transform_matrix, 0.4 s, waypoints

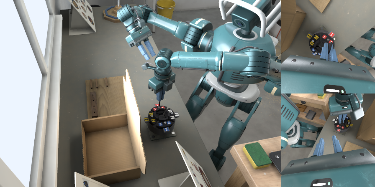R 337 -275 277, 0 71 -70, 100 0 0, 28. L 420 -138 165, 0 0 -100, -99 12 0, 5. Base. Camera 985 250 878, -52 -47 -71, -68 74 2
right matrix: -0.001 1.000 -0.002 0.337 0.703 0.002 0.711 -0.275 0.711 -0.001 -0.703 0.277; gripper: 0.028
left matrix: -0.121 -0.993 0.001 0.420 -0.993 0.121 0.002 -0.138 -0.002 -0.001 -1.000 0.165; gripper: 0.005
base: 0.000 0.000 0.000

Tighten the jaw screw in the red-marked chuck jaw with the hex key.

left matrix: -0.670 -0.742 0.004 0.419 -0.742 0.670 0.003 -0.138 -0.004 -0.001 -1.000 0.162; gripper: 0.000
